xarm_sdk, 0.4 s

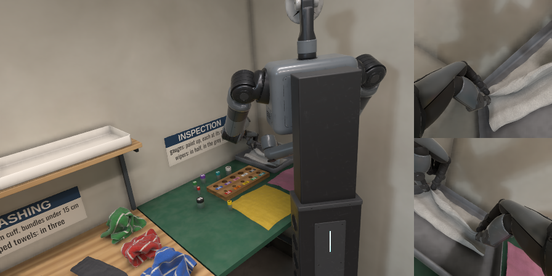R 525 32 46, 32 -1 -95, 70 -68 24, 0, tips 17 30 124, 23 44 123, 6 45 63, -14 43 56. L 686 127 60, 26 -11 -96, -59 77 -25, 0, tips 17 -27 123, 23 -43 122, 6 -45 63, -14 -43 56. Base. Camera -1007 341 770, 94 4 -34, -1 -99 -13
right.set_servo_cartesian([524.5, 31.8, 45.8, 165.7, -12.0, 48.8])
right.set_gripper_position(0)
right.move_thumb(16.8, 29.9, 123.9)
right.move_index(23.2, 44.2, 122.7)
right.move_middle(5.6, 45.2, 63.2)
right.move_ring(-13.5, 42.6, 56.3)
left.set_servo_cartesian([686.5, 126.6, 60.4, -165.7, 7.5, -140.5])
left.set_gripper_position(2)
left.move_thumb(16.7, -27.1, 123.0)
left.move_index(23.1, -42.5, 121.6)
left.move_middle(5.6, -45.0, 63.4)
left.move_ring(-13.5, -42.6, 56.2)
base.move(0.0, 0.0, 0.0)

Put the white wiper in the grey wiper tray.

right.set_servo_cartesian([529.4, 28.2, 37.2, 165.2, -12.0, 48.9])
right.move_thumb(17.9, 38.4, 121.6)
right.move_index(23.2, 39.5, 120.5)
right.move_ring(-13.4, 42.7, 56.2)
left.set_servo_cartesian([694.4, 119.3, 44.5, -164.9, 7.9, -140.5])
left.move_thumb(17.8, -30.3, 122.6)
left.move_index(23.2, -39.7, 120.4)
left.move_middle(5.6, -45.0, 63.3)
left.move_ring(-13.4, -42.6, 56.1)
base.move(0.1, 0.0, 0.0)
